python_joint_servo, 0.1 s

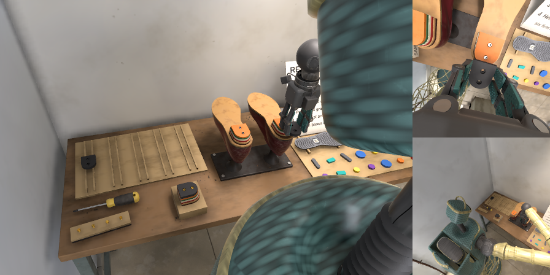R joints 123 75 64 130 -80 -90 -118, 535 -354 232, -1 0 -100, -15 -99 1, 47. Torso joints 639. Base. Camera 2 204 822, 66 -32 -67, -41 -91 3
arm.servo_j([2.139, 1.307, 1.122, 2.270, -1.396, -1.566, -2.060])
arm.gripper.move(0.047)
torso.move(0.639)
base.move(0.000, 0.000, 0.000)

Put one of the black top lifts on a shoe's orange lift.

arm.servo_j([2.136, 1.285, 1.118, 2.233, -1.393, -1.559, -2.079])
arm.gripper.move(0.043)
